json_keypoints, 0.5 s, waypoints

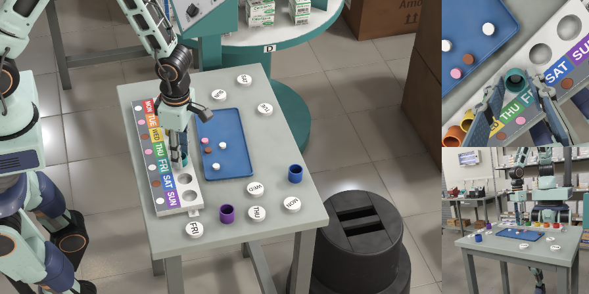R 414 -63 47, 0 -1 -100, -51 -86 1, 39. Camera 226 -1313 1329, 16 69 -71, 97 -24 -1
{"arm": {"points": [414.5, -62.0, 166.7, 428.8, -37.6, 46.4, 399.2, -88.1, 46.9]}}

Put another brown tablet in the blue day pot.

{"arm": {"points": [415.4, -61.3, 179.2, 430.4, -35.5, 59.0, 399.1, -88.7, 59.5]}}
